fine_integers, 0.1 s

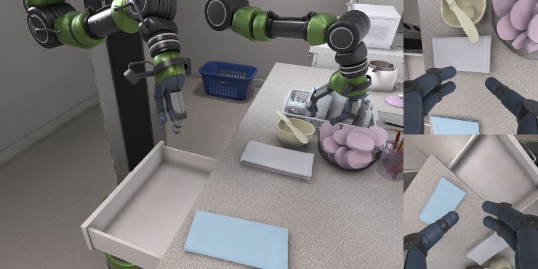R 466 7 1050, 1 0 -100, -100 -6 -1, 32, tips 0 -25 146, 12 24 147, -12 24 147. L 477 440 975, -32 -9 -94, 72 62 -31, 39, tips 0 29 145, 12 -28 147, -12 -28 147. Camera 990 -140 1375, -77 32 -55, 38 92 0
46576,717,104964,-22843,21472,-28,3210,0,-2524,14572,1151,2396,14663,-1151,2396,14664,47728,43994,97534,-12326,-25857,3284,3929,0,2855,14520,1151,-2784,14666,-1152,-2783,14666

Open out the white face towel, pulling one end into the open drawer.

46739,671,105501,-24096,20202,-67,3229,0,-2489,14587,1152,2399,14735,-1151,2399,14735,47738,44007,97521,-12325,-25856,3286,3972,0,2883,14526,1151,-2842,14616,-1152,-2842,14616
